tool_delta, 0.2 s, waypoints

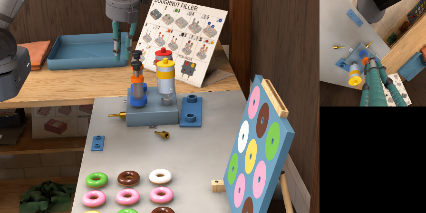R -144 521 1564, -13 97 22, -99 -13 0, 23. Camera 764, -2 41 91, 100 4 0

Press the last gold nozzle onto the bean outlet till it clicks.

R511488504502503518500
